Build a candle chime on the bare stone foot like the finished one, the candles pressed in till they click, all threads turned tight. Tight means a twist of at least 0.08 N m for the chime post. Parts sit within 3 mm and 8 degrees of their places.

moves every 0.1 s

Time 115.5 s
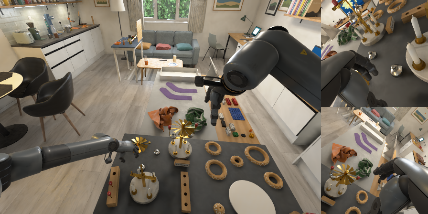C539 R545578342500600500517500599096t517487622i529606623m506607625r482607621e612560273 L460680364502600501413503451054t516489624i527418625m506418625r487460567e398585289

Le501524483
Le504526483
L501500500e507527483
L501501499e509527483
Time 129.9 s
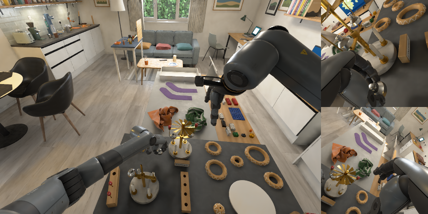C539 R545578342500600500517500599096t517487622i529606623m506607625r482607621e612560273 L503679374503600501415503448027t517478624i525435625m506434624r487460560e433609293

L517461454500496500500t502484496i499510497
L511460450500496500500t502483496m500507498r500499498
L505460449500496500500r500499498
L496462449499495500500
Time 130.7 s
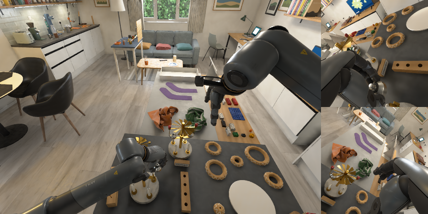C539 R545578343500600500517500599096t517487622i529606623m506607625r482607621e612560273 L497650333503600502422504437026t517477624i525435625m506434624r487458556e407613266

L483503480
L491506491
Lt502486497i499509498m500506498r500499500
Lt501488497i499507498m500504498
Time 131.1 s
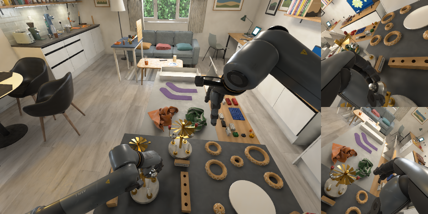C539 R545578342500600500517500599096t517487622i529606623m506607625r482607621e612560273 L494652329503600502423503437026t517477624i525435625m506434624r486458556e403612259

hold
Lt501488498
L499504500501499500500
L499508501
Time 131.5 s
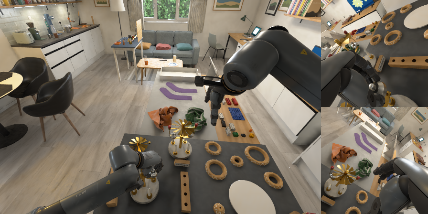C539 R545578342500600500517500599096t517487622i529606623m506607625r482607621e612560273 L494653329502600503423503436027t516478624i525435625m506434624r486457556e403613259

L499507500501500500500
hold
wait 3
L501501499
L501504500
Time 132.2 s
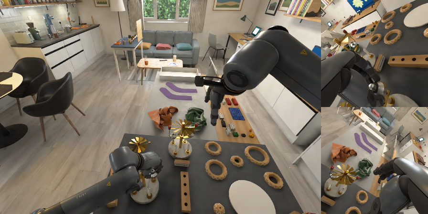C539 R545578342500600500517500599096t517487622i529606623m506607625r482607621e612560273 L494654329502600503423504436027t516478624i525435625m506434624r486457556e403613258

L501508500
L500509500
L500508500
L500505500
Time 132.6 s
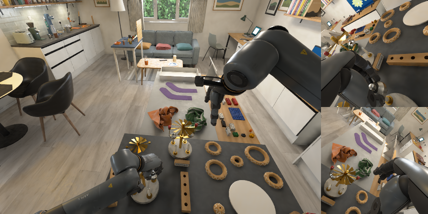C539 R545578342500600500517500599096t517487622i529606623m506607625r482607621e612560273 L494658329502600503423504436027t516478624i525435625m506434624r486457556e404614258

hold
hold
hold
L500501498
L500503496
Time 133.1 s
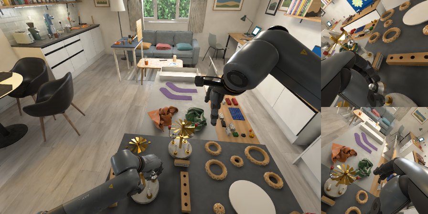C539 R545578342500600500517500599096t517487622i529606623m506607625r482607621e612560273 L494659329502600503423504436027t516478624i525435625m506434624r486457556e404614257

hold
L500501498
Lt503487497m500504499
hold
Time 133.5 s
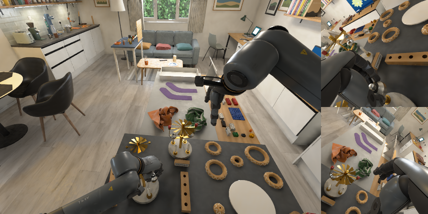C539 R545578342500600500517500599096t517487622i529606623m506607625r482607621e612560273 L494659328502600503423504436027t516478624i525435625m506434624r486457556e404614256

Lt502490498i500505499m500503499
L500499500t500497500i500502500m500501500
Lt499501500i500500499m500499500
L500498500t499502500i500499500
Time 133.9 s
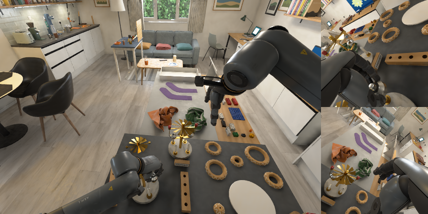C539 R545578342500600500517500599096t517487622i529606623m506607625r482607621e612560273 L494659328502600503423504436028t517479624i525434625m506433625r486457556e404614256

L500496500t499502500i500498500m500498500
L500485500t500502500i500498500m500497500
L500473501t500505500i501493500m500494500r500501502
L501467506500499500500t500509500i501487500m500489500r500501505
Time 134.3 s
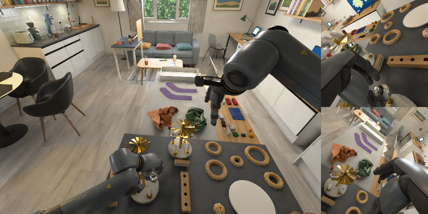C539 R545578342500600500517500599096t517487622i529606623m506607625r482607621e612560273 L494653328502600503423504436034t516481624i526431625m506429625r486457557e403613258

L503468514500498500500i501487500m500489500r500501505
L503478529500497500500r500501505
L503491543500495500500t500502500m500496500r500501505
L499504554499493500500r500501505
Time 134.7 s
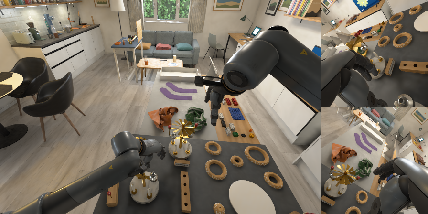C539 R545578343500600500517500599096t517487622i529606623m506607625r482607621e612560273 L495643340502600504426504433054t516489624i527418625m506419625r487459563e406612268

L494514558500493500500
L489521558500493500500
L484526556500492500500
L479529553501492500500
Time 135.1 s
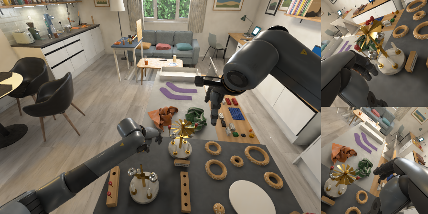C539 R545578342500600500517500599096t517487622i529606623m506607625r482607621e612560273 L491651365502600502434503425054t516489624i527418625m506418625r487460566e414611279

L475531550501492500500
L470533547501492500500
L467534544501493500500
L464535541501493500500
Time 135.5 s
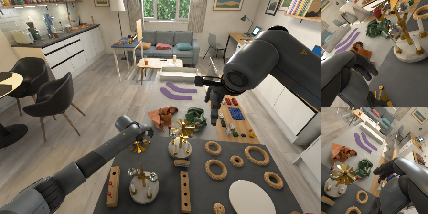C539 R545578342500600500517500599096t517487622i529606623m506607625r482607621e612560273 L479665386502600502443503418054t516489624i527418625m506418625r487460566e421609287

L464533535501494500500
L469527526501495500500
L477520516501496500500
L487511507501498501500
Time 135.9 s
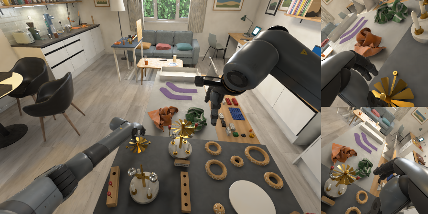C539 R545578342500600500517500599096t517487622i529606623m506607625r482607621e612560273 L467677398503600502449503414054t516489624i527418625m506418625r487460566e428606294

hold
hold
hold
L499501500t501497500i500503500m500503500
